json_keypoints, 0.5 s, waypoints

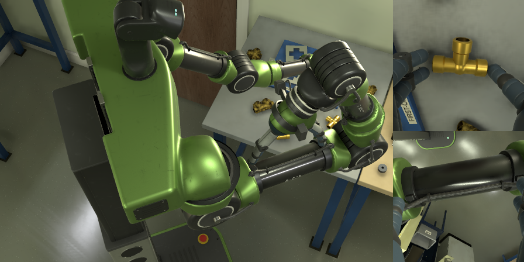R 273 -206 1579, 0 0 -100, 100 0 0, 126, tips 0 -75 146, 12 74 147, -12 74 147. L 610 220 905, 1 1 -100, -79 -61 -1, 68, tips 0 43 146, 12 -42 147, -12 -42 147. Base. Camera -28 -664 2531, 13 50 -85, 94 -33 -5
{"right": {"points": [273.6, -206.4, 1698.7, 200.2, -206.4, 1579.0, 346.3, -206.4, 1578.5], "thumb": [0.0, -74.8, 145.6], "index": [11.5, 73.6, 146.7], "middle": [-11.5, 73.6, 146.7]}, "left": {"points": [608.9, 218.5, 1024.6, 574.8, 193.3, 904.0, 644.8, 247.0, 905.2], "thumb": [0.0, 43.3, 145.6], "index": [11.5, -42.1, 146.6], "middle": [-11.5, -42.1, 146.6]}, "base": [0.0, 0.0, 0.000]}

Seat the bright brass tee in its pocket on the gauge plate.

{"right": {"points": [270.9, -206.4, 1699.2, 197.8, -206.4, 1579.2, 343.9, -206.4, 1579.1]}, "left": {"points": [607.2, 218.3, 1021.9, 577.5, 196.0, 901.3, 639.3, 243.5, 902.5], "thumb": [0.0, 36.7, 145.1], "index": [11.5, -35.7, 146.6], "middle": [-11.5, -35.7, 146.6]}, "base": [0.1, 0.0, -0.001]}
